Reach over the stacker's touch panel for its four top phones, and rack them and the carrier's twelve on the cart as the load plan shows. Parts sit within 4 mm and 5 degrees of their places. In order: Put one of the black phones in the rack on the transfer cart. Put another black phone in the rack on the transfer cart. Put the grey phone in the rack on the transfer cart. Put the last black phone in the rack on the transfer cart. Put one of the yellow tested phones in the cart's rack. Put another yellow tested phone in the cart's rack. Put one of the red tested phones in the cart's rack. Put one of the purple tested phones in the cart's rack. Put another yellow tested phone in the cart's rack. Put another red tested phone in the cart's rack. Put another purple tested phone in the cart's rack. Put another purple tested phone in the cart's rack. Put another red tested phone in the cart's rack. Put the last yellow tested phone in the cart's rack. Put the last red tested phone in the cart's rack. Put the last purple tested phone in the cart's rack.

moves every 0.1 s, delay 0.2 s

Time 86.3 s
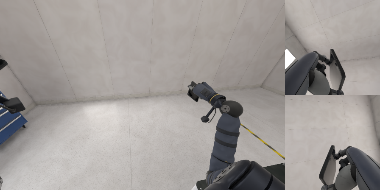C531 R582571382523540589428445543047t515504625i515589625m506545563r489543556l478542551e579628287 L387510312404518521489543410047t515496625i515412625m506455563r490457556l478458551e396579268 E471532

B546498448
R501500501 L501500502 B550497444
B553497439
B556497436
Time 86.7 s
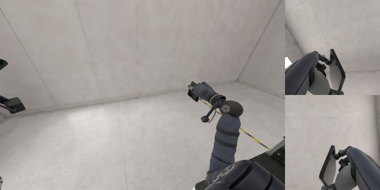C531 R582571381523540589428446543047t515504625i515589625m506545563r489543556l478542551e579628287 L387510312404518521489543410047t515496625i515412625m506455563r490457556l478458551e397579268 E471532

R501501501 B558496433
B561496429
R502500500 L502499501 B564496428
B566495425
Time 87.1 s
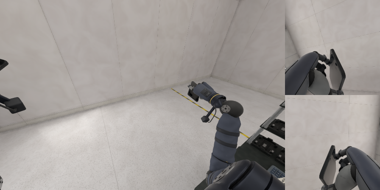C531 R582570381523540589428446543047t515504625i515589625m506545563r489543556l478542551e580628287 L387510312404518521489543410047t515496625i515412625m506455563r490457556l478458551e397579268 E471532

B568495421
B570495421
B572494419
R502500500 B573494416
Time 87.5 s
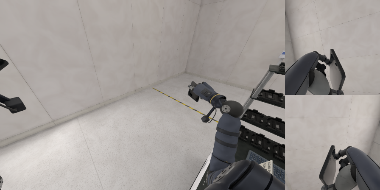C531 R582570381523540589428446543047t515504625i515589625m506545563r489543556l478542551e580628287 L387510312404518521489543410047t515496625i515412625m506455563r490457556l478458551e397579268 E471532

L503499501 B574494416
B575494416
L503499500 B575493414
B576493413
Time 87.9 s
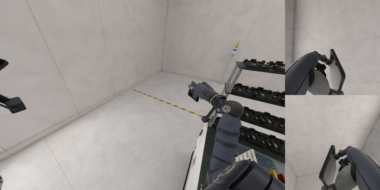C531 R582570381523540589428446543047t515504625i515589625m506545563r489543556l478542551e580628287 L387510312404518521489543410047t515496625i515412625m506455563r490457556l478458551e397579268 E471532

B576493414
B576493415
B576493415
B576493415
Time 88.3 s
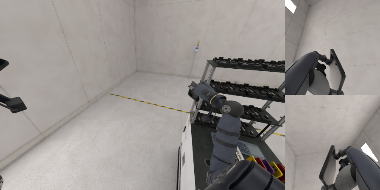C531 R582570381523540589428446543047t515504625i515589625m506545563r489543556l478542551e580628287 L387510312404518521489543410047t515496625i515412625m506455563r490457556l478458551e397578268 E471532

B574493416
B573494418
B572494420
B571494421
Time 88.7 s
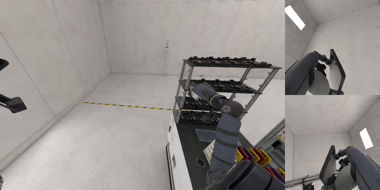C532 R582570381523540589428446543047t515504625i515589625m506545563r489543556l478542551e580628287 L387510312404518521489543410047t515496625i515412625m506455563r490457556l478458551e397578267 E471532

B569494422
B567495426
B565495429
B563495431
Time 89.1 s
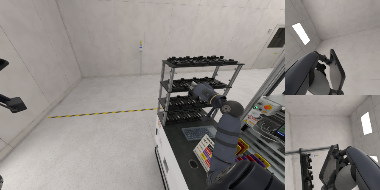C532 R582571381523540589428446543047t515504625i515589625m506545563r489543556l478542551e580628287 L387510312404518521489543410047t515496625i515412625m506455563r490457556l478458551e397578267 E471532

B560496434
L502499498 B557496438
Lt500471497 B555496441
R501499498 B552497445
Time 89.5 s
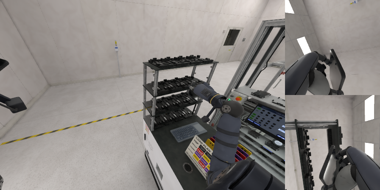C532 R582571381523540589428446543047t515504625i515589625m506545563r489543556l478542551e580628286 L387510312404518521489543410047t515496625i515412625m506455563r490457556l478458551e397578267 E471532

B548497450
B545498452
R501499498 L501498497 B542498457
B538499461
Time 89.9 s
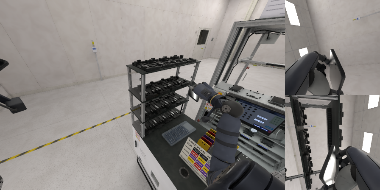C532 R582571381523540589428446543047t515504625i515589625m506545563r489543556l478542551e580628286 L387510312404518521489543410047t514496624i515412625m506455563r490457556l478458551e397579267 E471532

R500499498 B534499465
B530499469
B527499473
L501499497 B523500478
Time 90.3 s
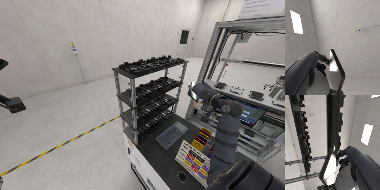C532 R582571381523540589428446543047t515504625i515589625m506545563r489543556l478542551e580628286 L387510312404518521489543410047t514496624i515412625m506455563r490457556l478458551e397578267 E471532

R500499499 B518500483
L499499496 B514500485
R499498498 B510500488
R500498497 B506500492
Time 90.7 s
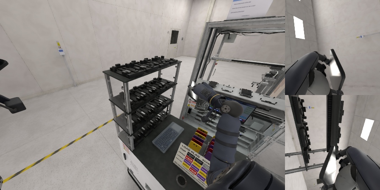C532 R582571381523540589428446543047t515504625i515589625m506545563r489543556l478542551e579628286 L387510312404518521489543410047t514496624i515412625m506455563r490457556l478458551e396578267 E471532

L501499498
hold
hold
hold
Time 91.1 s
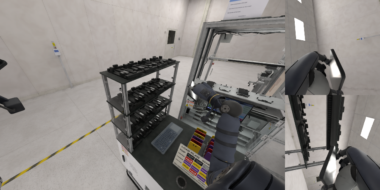C532 R582571381523540589428446543047t515504625i515589625m506545563r489543556l478542551e579628286 L386510312404518521489543410047t514496624i515412625m506455563r490457556l478458551e396579267 E471532

hold
hold
hold
hold
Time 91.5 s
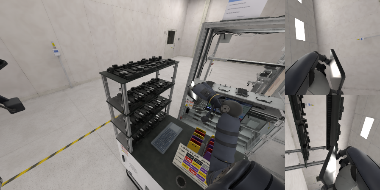C531 R582571382523540589428446543047t515504625i515589625m506545563r489543556l478542551e579628287 L387510312404518521489543410047t514496624i515412625m506455563r490457556l478458551e396579267 E471532

hold
R493493499500495497500
R485486499499490495500
R480481500499486493500
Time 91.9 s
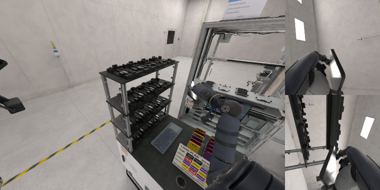C531 R581571382523540589428446543047t515504625i515589625m506545563r489543556l478542551e579628287 L387510312404518521489543410047t514496624i515412625m506455563r490457556l478458551e396579267 E471532

R478478501499484492500
R477477500499482492500
R477477500499482492500
R477477500499483492500
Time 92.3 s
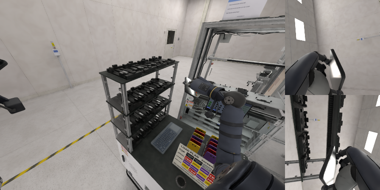C532 R572562382508540591415455527047t515504625i515589625m506545563r489543556l478542551e588621292 L387510312404518521489543410047t514496624i515412625m506455563r490457556l478458551e396579267 E471532

R476477500499483492500
R476477500499483491500
R476477501499483491500
R476477501499482492500
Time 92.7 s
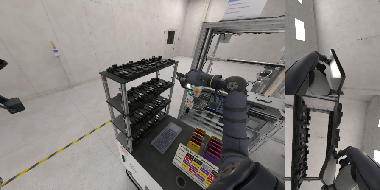C531 R561553382489542590406467504047t515504625i515589625m506545563r489543556l478542551e597608301 L387510312404518521489543410047t514496624i515412625m506455563r490457556l478458551e396579267 E471532

R477477501499482492500
R477477501499483492500e510458517
R476477501499483492500e508455516
R478479501499485493500
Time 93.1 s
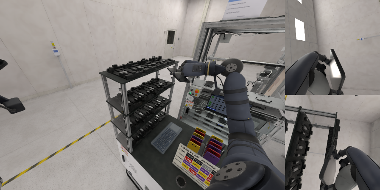C532 R550544383472546584404479480047t515504625i515589625m506545563r489543556l478542551e603591309 L387510312404518521489543410047t514496624i515412625m506455563r490457556l478458551e396579267 E471532

R481481501499487494500
R483482501500487495500
R483482501500486494500e476482527 Lt502471497i502525497
R480482502499486494500e465487533
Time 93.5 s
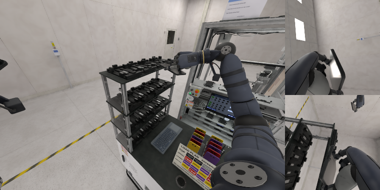C531 R541536383460551576409489460047t515504625i515589625m506545563r489543556l478542551e606573315 L387510312404518521489543410047t514496624i515412625m506455563r490457556l478458551e396579267 E471532

R473481506499486493500
R467481511500485493500
R462486518500488494500
R460495525500493496500
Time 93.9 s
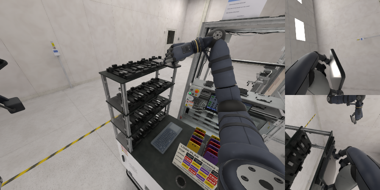C532 R531528385450557566419496442047t515505625i515589625m506545563r489543556l478542551e593564327 L387510312404518521489543410047t515495624i516412625m506455563r490457556l478458551e396578267 E471532

R462502529
R465506531
R469506530
R471504527
